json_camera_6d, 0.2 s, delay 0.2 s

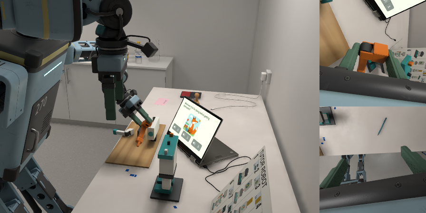R -103 -6 699, -1 92 39, -2 38 -92, 110. L -62 71 1312, 68 73 8, 52 -40 -75, 53. Base. Camera 757, 1 -92 -39
{"right": {"position": [-0.103, -0.006, 0.699], "rotation": [1.000, 0.020, -0.011, -0.018, 0.385, -0.923], "gripper": 0.110}, "left": {"position": [-0.062, 0.071, 1.312], "rotation": [0.519, -0.548, 0.657, 0.523, -0.405, -0.750], "gripper": 0.053}, "base": [0.000, 0.000, 0.000]}

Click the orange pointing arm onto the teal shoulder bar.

{"right": {"position": [-0.103, -0.006, 0.699], "rotation": [1.000, 0.020, -0.011, -0.018, 0.386, -0.922], "gripper": 0.110}, "left": {"position": [-0.025, 0.055, 1.264], "rotation": [0.577, -0.781, 0.237, 0.173, -0.167, -0.971], "gripper": 0.043}, "base": [0.000, 0.000, 0.000]}
